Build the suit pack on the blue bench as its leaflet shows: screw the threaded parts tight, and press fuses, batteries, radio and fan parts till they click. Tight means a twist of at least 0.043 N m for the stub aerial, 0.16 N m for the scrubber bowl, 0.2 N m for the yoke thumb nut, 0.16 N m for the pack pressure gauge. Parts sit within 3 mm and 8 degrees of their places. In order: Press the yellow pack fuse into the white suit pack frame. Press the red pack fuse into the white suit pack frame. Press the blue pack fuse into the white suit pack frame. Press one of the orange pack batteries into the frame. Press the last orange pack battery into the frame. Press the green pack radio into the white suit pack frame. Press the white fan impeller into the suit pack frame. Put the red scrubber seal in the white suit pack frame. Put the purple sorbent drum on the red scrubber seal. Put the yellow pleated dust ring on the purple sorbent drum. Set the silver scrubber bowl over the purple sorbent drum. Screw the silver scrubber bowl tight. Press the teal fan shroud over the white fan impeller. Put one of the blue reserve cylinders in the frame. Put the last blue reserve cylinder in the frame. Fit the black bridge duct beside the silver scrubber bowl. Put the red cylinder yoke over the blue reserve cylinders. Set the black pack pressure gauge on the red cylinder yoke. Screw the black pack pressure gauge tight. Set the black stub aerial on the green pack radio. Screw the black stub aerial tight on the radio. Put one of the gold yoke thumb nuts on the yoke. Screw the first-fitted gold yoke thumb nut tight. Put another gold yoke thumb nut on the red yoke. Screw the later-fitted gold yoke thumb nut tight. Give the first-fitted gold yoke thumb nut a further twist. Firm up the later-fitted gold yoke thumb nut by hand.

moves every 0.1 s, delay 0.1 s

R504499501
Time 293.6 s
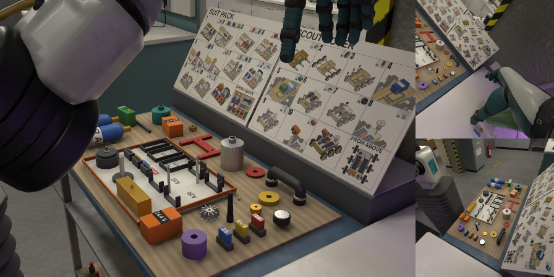C524 R530528380500600500562500579096t515488623i521606624m504606625r487607622l472604602e465530328

R503497501e499498498
R503491500e498493497
R503484499e496483496
R503478500e493471494
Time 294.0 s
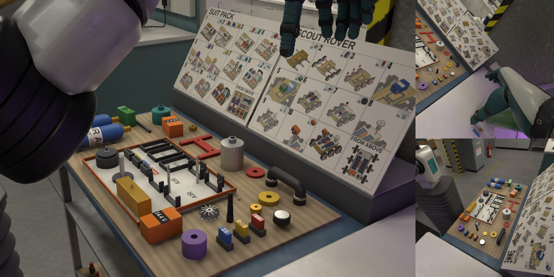C524 R530525380501600500562500578096t515488623i521606624m504606625r487607622l472604602e464526327

R503473501e488460494
R503471501e487455495
R504474502e491465496
R505479503e497478497
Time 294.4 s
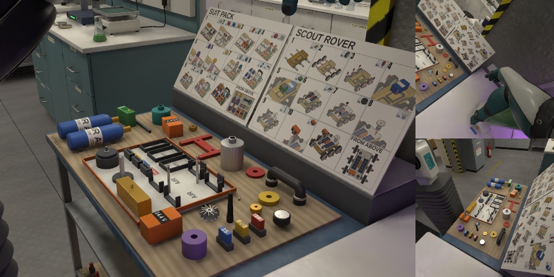C524 R529513380500600500562500578096t515488623i521606624m504606625r487607622l472604602e460508326

R505479502e498479496
R505478501e497477496
R504479501e498481496
R504479501e498480496
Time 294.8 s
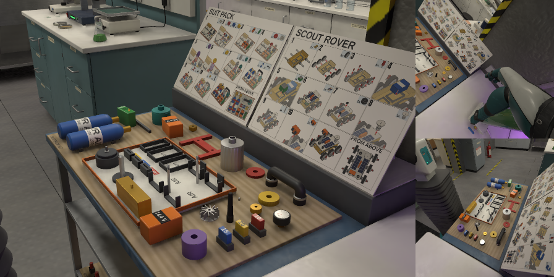C524 R530505380500600500562500579096t515488623i521606624m504606625r487607622l472604602e459499325

R504480502e498481497
R504480502e498481497
R504484502e502490496
R504489501e505501496
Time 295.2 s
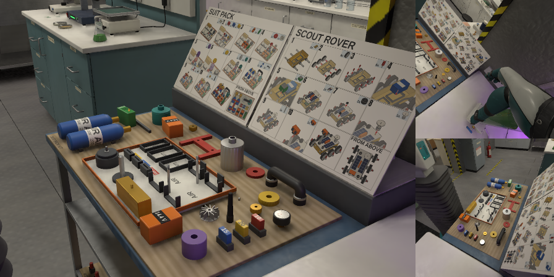C524 R530497380500600500562500578096t515488623i521606624m504606625r487607622l472604602e459489325

Re505507497
hold
hold
hold
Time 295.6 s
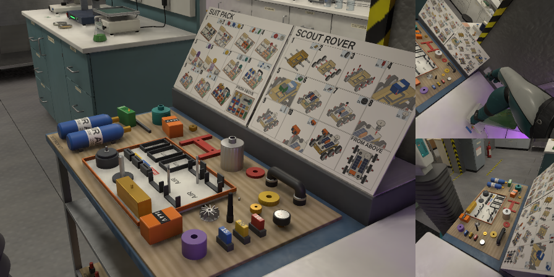C524 R530496380500600500562500579096t515488623i521606624m504606625r487607622l472604602e461489325

hold
hold
Ri501500500r500495501
Rm501500500r500472499l501485506
Ri502500500m502500500r501440477l505454502
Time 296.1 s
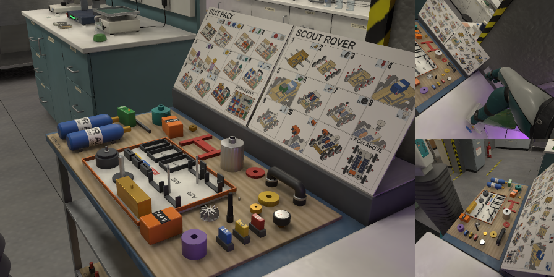C524 R530495380500600500562500578096t515488623i521606624m504606625r487606622l472604602e460489325

Rr502442452l507437477
Rr505467448l506454454
Rr502493468l504483460
Rr500500489l501499481
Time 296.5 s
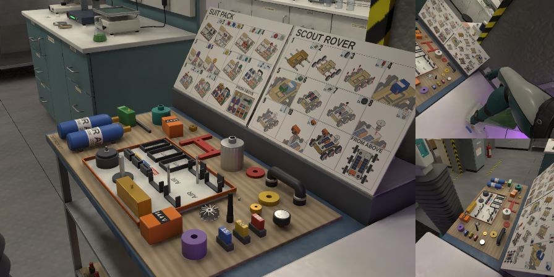C524 R530495380500600500562500578096t515488623i523606624m506606625r490540578l478539582e460489325

Rr500500497l500501494
R507506503499498501500t500509501i500488501m500491500r500500499l501500496
R513524507498492501500t500512501i500485501m500488500
R515533509498489501500t500513501i501487500m500488500
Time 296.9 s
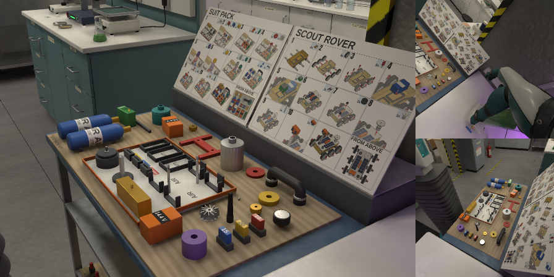C524 R531498380500600499560501580092t515493624i523598626m506601625r490540566l479539561e462492326

R512522507t500512500i501489500m500488500
R507505504499498500500t500513500i500488500m500488500
Rt500512500i500488500m500488500
Rt500512500i500489500m501488500
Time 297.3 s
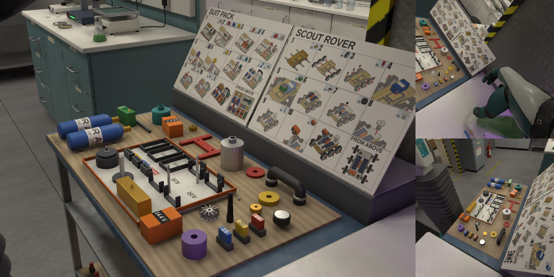C524 R533506383500600498553502585064t515507624i524584625m506587625r490540566l479539560e466498327

R505499501t500510500i500495500m501489500
Rt500502500i500496500m500495500
Rt500502500m500497500
Ri500498500
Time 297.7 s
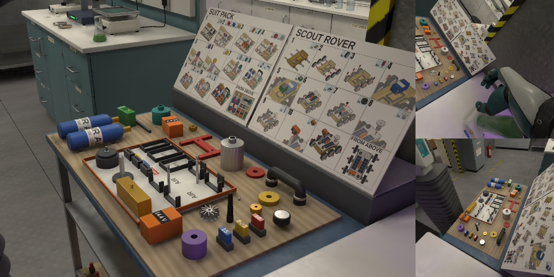C524 R533506382500600497553502585040t515519624i524574625m507574625r490540566l479539560e465498327

hold
R505500502t500506499i500497499m500496499r500500499
R506504504499498501500t500502500i500501500m500499500r500501500
R508511506499495501500i500501500
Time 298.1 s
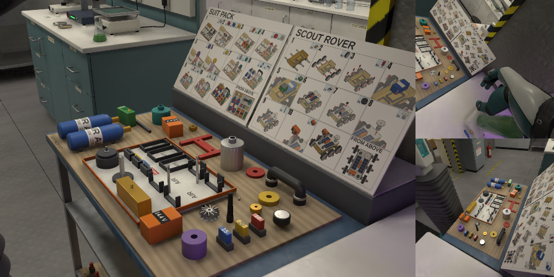C524 R533507383500600497552503585034t515522624i524571625m507571625r490540566l479539560e466498327

R510518509499493500500m500502500
R512527513499491500500m500501500
R513534515498489501500e514530513
R513540518497486501500e514532516
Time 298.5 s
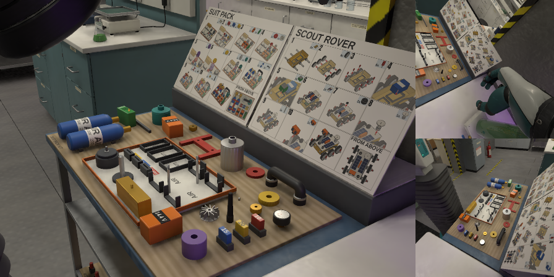C524 R535518386500600495541505591037t515521624i524573625m507573625r490541566l479539560e471508332

R512545521497484501500r500499500e513533518
R510550524498483501500e510530518
R507555527498482501500e507530517
R503559529499481501500
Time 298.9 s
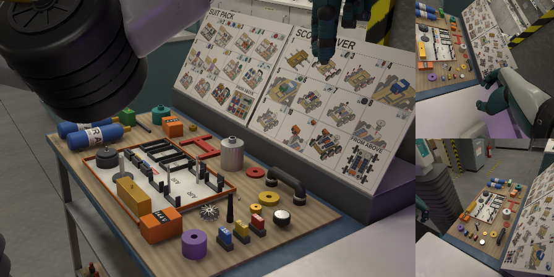C524 R537537394500600492520508598037t515521624i524573625m507573625r490540566l479539560e475521339

R499560530500480501500
R495561531500479502500
R491560532500479501500
R487558533501480501500
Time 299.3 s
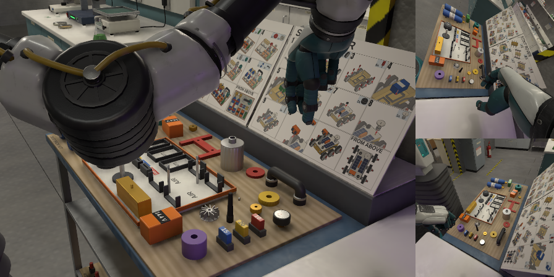C524 R534562407500600492489508599037t515521624i524573625m507573625r490540566l479539560e477538350

R484553532502481501500
R482549531503482501500
R482544527503484501500
R482538525503486501500
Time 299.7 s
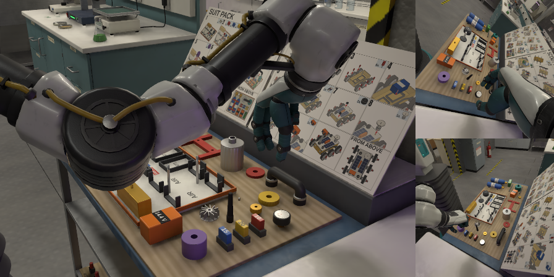C524 R526584421501600495462505593037t515521624i524573625m507573625r490540566l479539560e474552362

R484530522503489501500
R486525518503491501500
R490519513502493501500
R495511508501495500500
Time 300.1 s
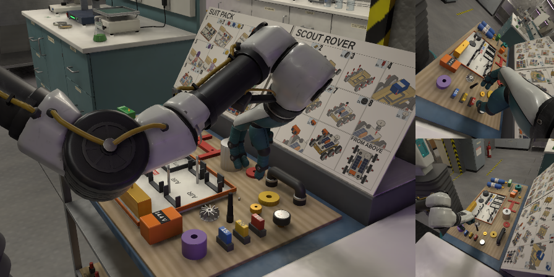C524 R518597429500600499448501585037t515521624i524573625m507573625r490540566l479539560e470561369

R500505504
hold
hold
hold
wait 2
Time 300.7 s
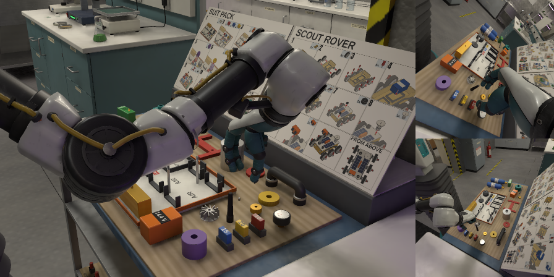C524 R517598431500600500445500584037t515521624i524573625m507573625r490540566l479539560e469563371

R505502501
hold
hold
hold
R503521500
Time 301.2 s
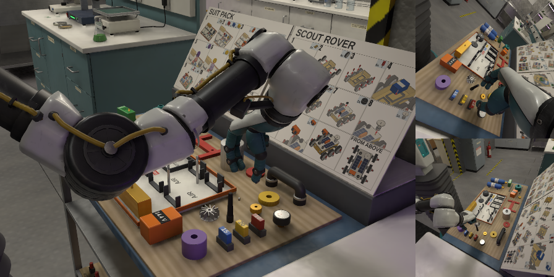C524 R517599431500600500445500584037t515521624i524573625m507573625r490540566l479539560e469563372

R503541500
R503551501
R503547501
R503531501
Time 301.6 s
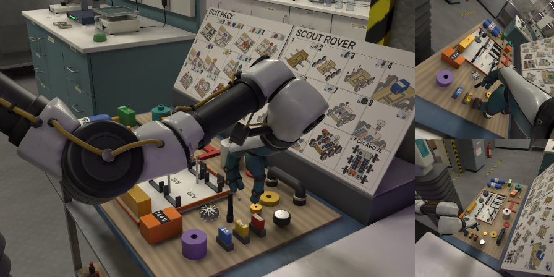C524 R517612431500600500445500584037t515521624i524573625m507573625r490540566l479539560e467567375

R503514500
hold
hold
R503502501
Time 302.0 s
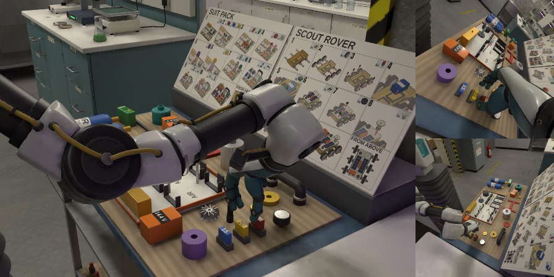C524 R517620431500600500445500584037t515521624i524573625m507573625r490540566l479539560e465568377

hold
hold
hold
R500505498
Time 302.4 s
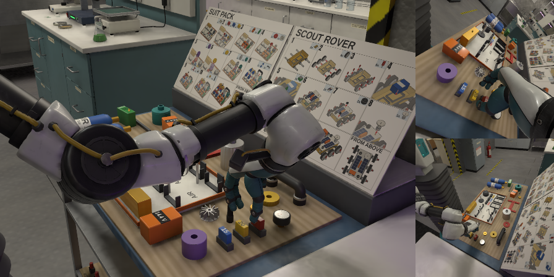C524 R517620431500600500445500584037t515521624i524573625m507573625r490540566l479539560e465568377

R498510495
R499515496
R501516498
R502514500
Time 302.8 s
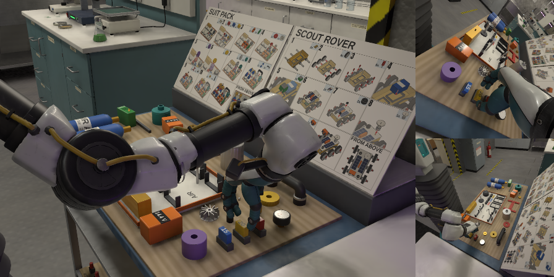C524 R516625429500600500445500584037t515521624i524573625m507573625r490540566l479539560e464570376

R503510501
R503506501
hold
hold
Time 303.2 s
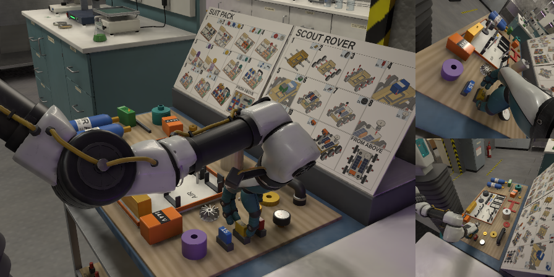C524 R516628429500600500445500584037t515521624i524573625m507573625r490540566l479539560e464570377

hold
Rt500505500i500496500m500495500
hold
Rt500505500i500495500m500495500
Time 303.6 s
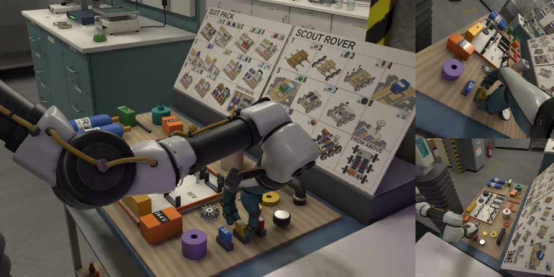C524 R516628429500600500445500584032t515523624i524571625m507570625r490540566l479539560e464570377

Rt500505500i500496500m500495500
Ri500496500m500495500
Rt500499500i500495500m499500500
Rt500507498i499498499m500497498
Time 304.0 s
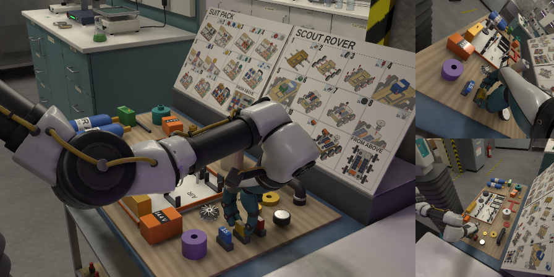C524 R516628429500600500445500584026t515526625i524566625m507566626r490540566l479539560e464570377

Rt501519495i499494498m500492497r500500498l500500498
Rt503527491i498491497m500488496r500500497
Rt502520494i499492498m499490497l501500497
R503500500t502520494i499490498m499489496r500500497
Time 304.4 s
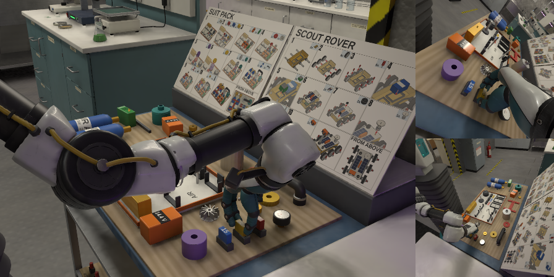C524 R516628429500600500445500584023t515529624i524566625m507567625r490540564l479539558e464570377

R503496501i499490497r500500497l501501497
R503487501t501519494r500500497
R503473501t501521493m500487495r500500497l500500498
R502464500t502523492m500486494r500500497l500500498
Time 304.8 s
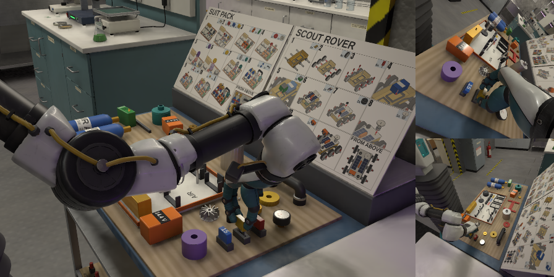C524 R516623429501600500445501584019t516530624i524561624m505567626r491540561l480540555e464570376

R502463500500500501500t501525491i499495499m500483493l500500498
R502471500t501525490m500482492r499501498l500501498
R503486501t500525490i498494498m500481492
Rt499522492i499495498m500483493l500501499
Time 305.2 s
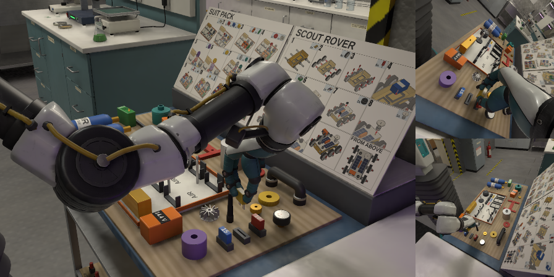C524 R516609429500600500445500584018t518531624i524561624m506568626r490540558l479540552e466566371

Rt497516495i499497499m500485494r500501499l500501499
hold
Ri499498500r500501499l500501499 B499503500
Rr500502499 B498513501
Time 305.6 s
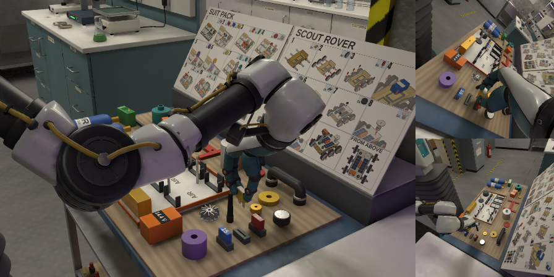C524 R516609429500600500445500584018t517530624i523560624m505567626r490541557l478541551e467566371

B496526503
B494538505
B493546506
B493551507
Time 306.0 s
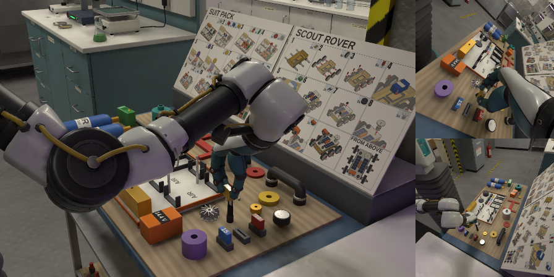C524 R507611436499600500445499583019t516530624i523560624m505567626r490543556l478542551e458567375

B492551507
Rt497518494 B493545506
B495535504
B497522503
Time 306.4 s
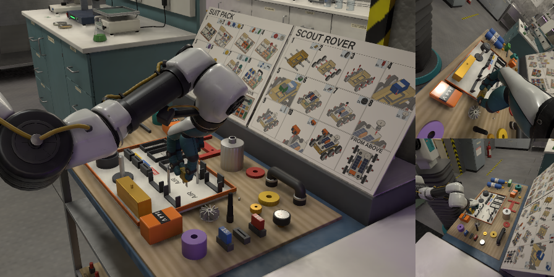C524 R484609451500600500443501582019t515531624i523560624m505568626r490543556l478542551e437567388

hold
hold
hold
hold
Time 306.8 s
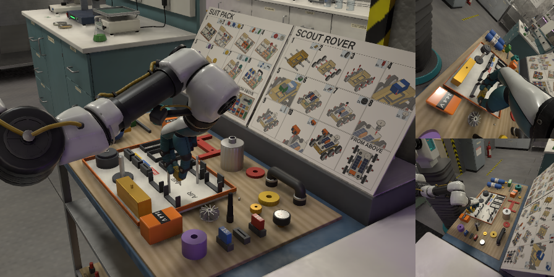C524 R485610451500600500443500582019t515531624i523560624m505568626r490543556l478542551e435566390

hold
hold
hold
R499499499
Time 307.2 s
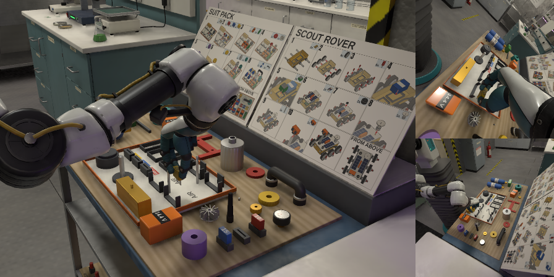C524 R484610452500600500443500582019t515531624i523560624m505568626r490543556l478542551e435567389

Rt498517494i500499499m500484493
hold
R496496505
R487489520500499500500
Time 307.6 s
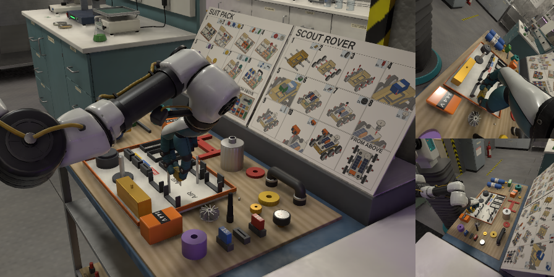C524 R484610451500600500443500582019t515530624i524560624m505568626r490543556l478542551e435567389

R478485534500498499500
R473489543500498499500
R472496545499498500500
R472498546499498500500
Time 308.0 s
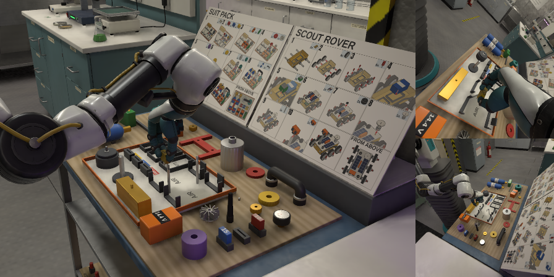C524 R475606466500600500441500581019t515530624i524560624m505568626r490543556l478542551e432571398

R472498545500498499500
R472498545500498499500
R472498545500498499500
R472498545
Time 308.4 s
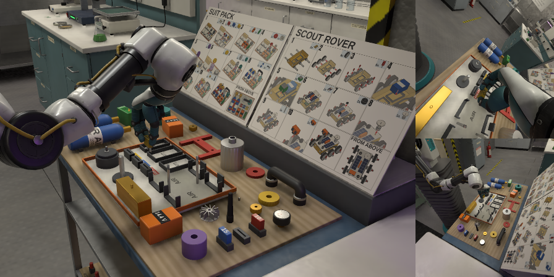C524 R462606488501600499438501579019t515530624i524560624m505568626r490543556l478542551e422576421

R472498545500498499500
R472499545500498499500t498518494i499499500m500483492
R474503541500498499500t498519494i499498500m500482492
R479512532t498521493
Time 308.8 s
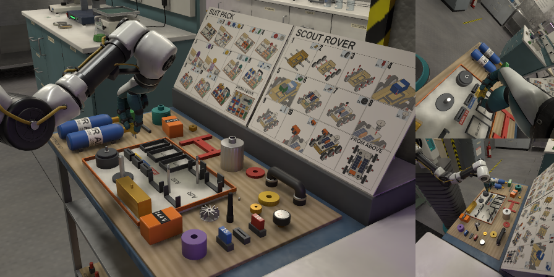C524 R452607505502600499436502577019t515530624i523561624m505568626r490543556l478542551e414575435

R485521522500499500500t499523491i499496499m500480491
R492525510t499525491i499496499
R497523502m500479491
R499515499t499524491m500480491
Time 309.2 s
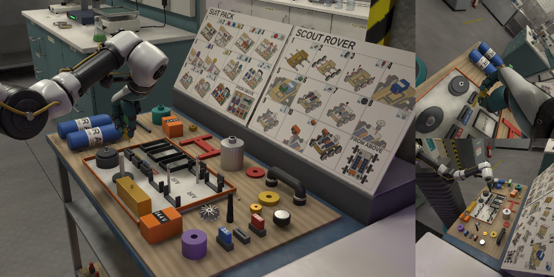C524 R447616513501600498435502576018t514531624i523560624m505568626r490543556l478542551e409573443

R498505500t498517495i500501500m500483493
R498500500
R498500500
Rt499518494
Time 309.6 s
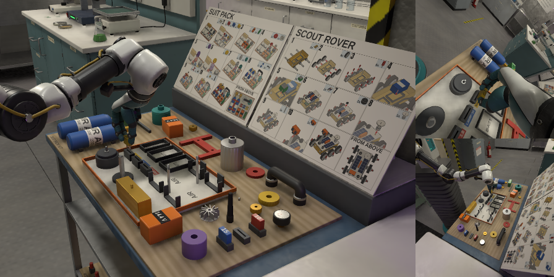C524 R447619513502600498435502576019t514530624i523560624m506568626r490543556l478542551e408574442

hold
hold
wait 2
R497497500
R496496499
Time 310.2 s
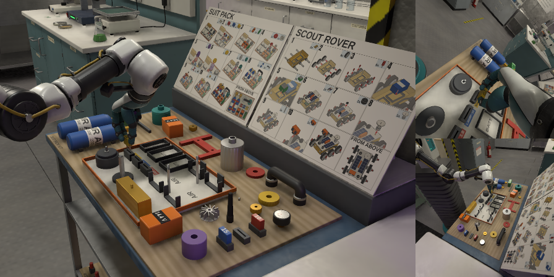C524 R447619513502600499435502576019t514530624i523560624m506568626r490543556l478542551e408574442

R495496499
hold
hold
hold
R500500498501501500500
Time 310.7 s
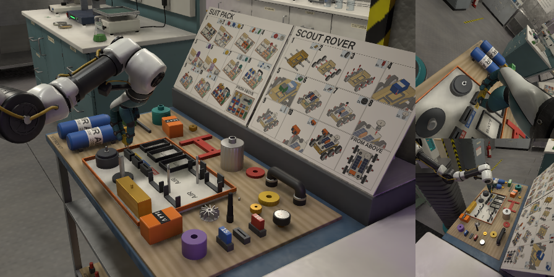C524 R446619513502600498435502576019t514530624i523560624m506568626r490543556l478542551e408574442

R501502497501502500500
R501503497
R499502499
R498504500
